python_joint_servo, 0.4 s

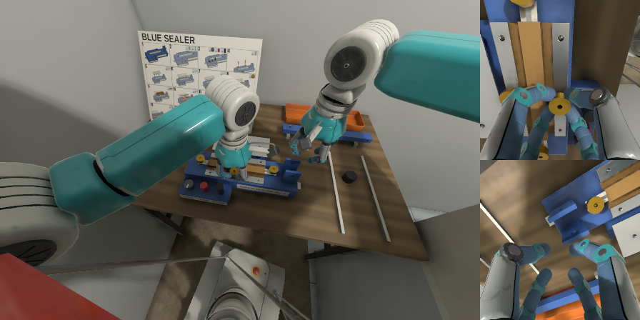R joints 50 14 -65 73 50 -85 39, 431 -51 144, 1 -2 -100, 90 43 0, 34, tips 0 -24 123, 24 0 123, 0 23 123, -23 0 123. L joints 10 -1 -28 88 4 -98 86, 348 116 81, -1 1 -100, -57 -82 0, 19, tips 0 16 123, 16 0 122, 0 -16 123, -16 0 123. Torso joints 652. Base. Head 20 55. Camera 143 25 456, 54 20 -82, 34 -94 0
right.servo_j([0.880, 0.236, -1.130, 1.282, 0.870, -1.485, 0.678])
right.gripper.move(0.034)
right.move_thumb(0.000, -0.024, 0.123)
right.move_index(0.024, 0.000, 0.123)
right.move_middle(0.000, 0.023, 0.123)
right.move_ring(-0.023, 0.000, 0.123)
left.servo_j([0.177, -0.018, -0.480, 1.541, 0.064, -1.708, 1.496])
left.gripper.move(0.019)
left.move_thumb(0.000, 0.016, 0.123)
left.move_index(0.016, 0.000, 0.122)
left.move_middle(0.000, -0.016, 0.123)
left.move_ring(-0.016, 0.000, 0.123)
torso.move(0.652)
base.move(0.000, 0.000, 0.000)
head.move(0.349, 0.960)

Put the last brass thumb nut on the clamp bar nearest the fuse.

right.move_thumb(0.000, -0.023, 0.123)
right.move_index(0.023, 0.000, 0.123)
right.move_ring(-0.024, 0.000, 0.123)
left.servo_j([0.175, -0.018, -0.482, 1.536, 0.063, -1.701, 1.496])
left.gripper.move(0.004)
left.move_thumb(0.000, 0.007, 0.119)
left.move_index(0.004, 0.000, 0.117)
left.move_middle(0.000, -0.003, 0.117)
left.move_ring(-0.002, 0.000, 0.116)
